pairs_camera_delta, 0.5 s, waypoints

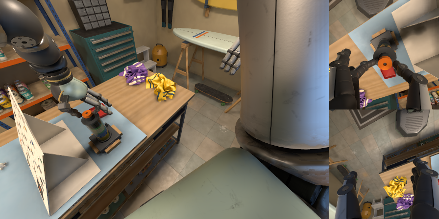R 288 -175 444, 0 67 75, -87 37 -33, 126, tips 0 -75 145, 23 74 147, 0 74 147, -23 74 147. L -295 12 451, 0 67 75, -96 21 -19, 38, tips 0 29 145, 23 -82 144, 0 -26 147, -23 -80 144. Base. Camera 578, 0 -66 -75

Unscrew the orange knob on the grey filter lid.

R: position x=+0 y=+0 z=+0 rotation rx=+0.1 ry=+0.0 rz=+0.0 | L: position x=+0 y=+0 z=-1 rotation rx=-0.1 ry=+45.1 rz=+50.2 grip=-1 thumb thumb_x=+0 thumb_y=-1 thumb_z=+0 index index_x=+0 index_y=-20 index_z=-13 middle middle_x=+0 middle_y=+0 middle_z=+0 ring ring_x=+0 ring_y=-21 ring_z=-14 | base forward=+0 left=+0 turn_left=+0.0
